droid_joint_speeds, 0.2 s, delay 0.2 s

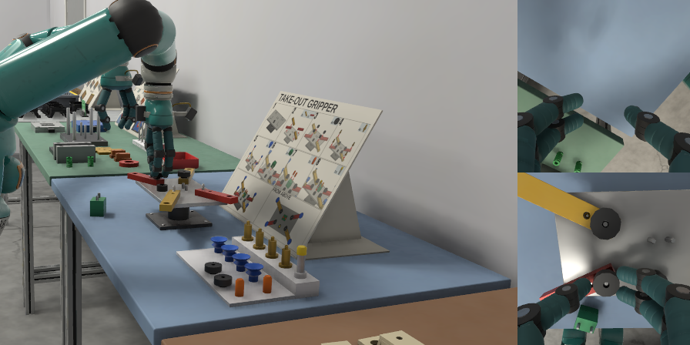R joints 146 46 -97 100 119 -77 159, 449 3 952, 0 1 -100, 17 -99 -1, 25, tips 0 -22 145, 12 21 146, -12 20 146. L joints 134 104 -81 121 -64 101 -94, 392 335 1005, 0 0 -100, -78 -63 0, 41, tips 0 30 145, 12 -29 146, -12 -29 146. Torso joints 367. Base. Camera 250 -1367 1217, 29 94 -19, 96 -29 5

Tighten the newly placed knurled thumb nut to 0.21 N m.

[-0.22, 0.03, 0.29, 0.02, -0.18, -0.19, -1.46, 0.77, 0.000, -0.007, 0.002, 0.000, 0.000, 0.000, 0.000, 0.000, 0.000, 0.00, 0.00, 0.00, 0.00, 0.00, 0.00, 0.00, 0.67, 0.000, 0.000, 0.000, 0.000, 0.000, 0.000, 0.000, 0.000, 0.000, 0.000, 0.000, 0.000, 0.00]
